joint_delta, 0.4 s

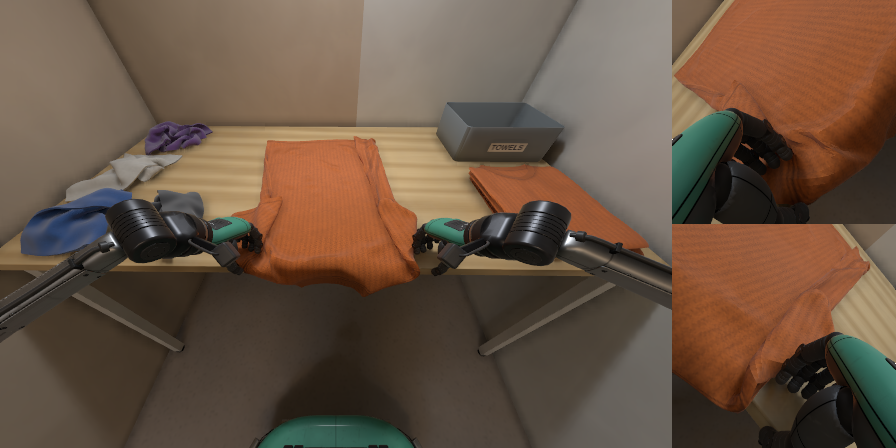R joints 41 72 -41 133 49 -62 38, 456 -199 23, 1 0 -100, 94 34 1, 42, tips 15 18 124, 21 76 125, 4 75 125, -13 76 122, -28 78 109. L joints 28 61 -25 133 46 -71 31, 458 192 23, 1 1 -100, -94 34 0, 43, tips 15 -18 124, 21 -76 125, 4 -76 125, -13 -76 122, -28 -78 109. Torso joints 181. Base. Head 0 34. Camera 177 0 425, 69 0 -72, 0 -100 0

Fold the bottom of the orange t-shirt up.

R498509504500507506497499t500500500i500500500m500500501r500500500l500500500 L496507506500507505497501t500501500i500500500m501499499r500500500l500500500 B500500500
